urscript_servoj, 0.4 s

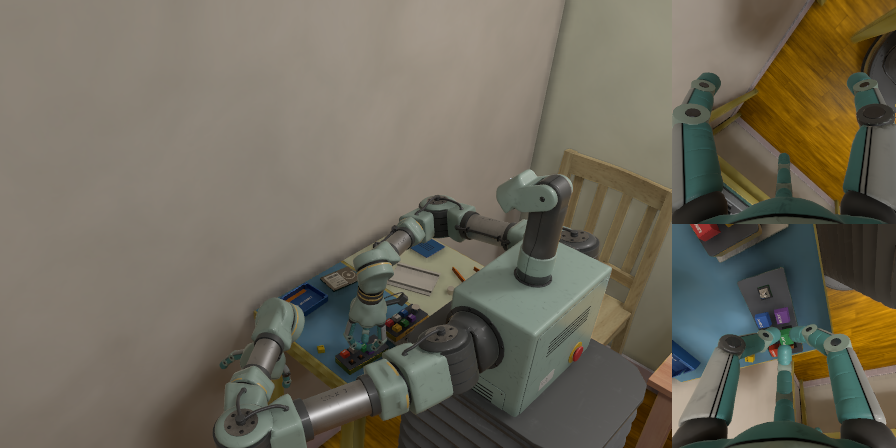R joints 79 6 -90 110 -141 113 118, 379 57 62, 5 0 -100, -62 78 -3, 14, tips 0 -13 147, 14 8 146, -13 9 146. L joints 70 73 -74 131 -149 107 -87, 419 370 104, 29 12 -95, -32 -92 -21, 142, tips 0 82 147, 71 -41 147, -71 -41 147. Torso joints 345. Base. Camera -406 955 1211, 58 -59 -56, -70 -72 2
servoj([1.3725, 0.1025, -1.5774, 1.9125, -2.4671, 1.9761, 2.0545]) # right
rq_move(230) # right
set_thumb([0.000, -0.013, 0.147]) # right
set_index([0.014, 0.008, 0.146]) # right
set_middle([-0.013, 0.009, 0.146]) # right
servoj([1.2165, 1.2717, -1.2891, 2.2907, -2.5989, 1.8597, -1.5146]) # left
rq_move(0) # left
set_thumb([0.000, 0.082, 0.147]) # left
set_index([0.071, -0.041, 0.147]) # left
set_middle([-0.071, -0.041, 0.147]) # left
set_torso([0.345])
set_base([0.000, 0.000, 0.0000])

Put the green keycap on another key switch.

servoj([1.3615, 0.0648, -1.5900, 1.8419, -2.4441, 1.9713, 2.0188]) # right
rq_move(255) # right
set_thumb([0.000, -0.007, 0.144]) # right
set_index([0.007, 0.004, 0.143]) # right
set_middle([-0.007, 0.003, 0.142]) # right
set_base([0.000, 0.000, 0.0001])
